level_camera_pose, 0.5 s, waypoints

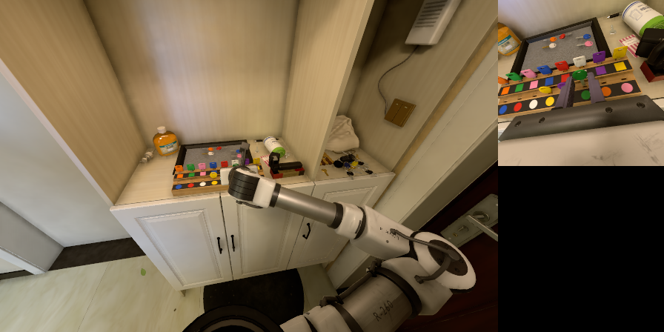R -45 380 467, -16 49 86, 98 1 17, 25. Base. Head -12 38. Camera 457, 0 61 79, 100 0 0
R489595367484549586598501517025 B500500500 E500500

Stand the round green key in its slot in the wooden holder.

R489598367484549586598502517000
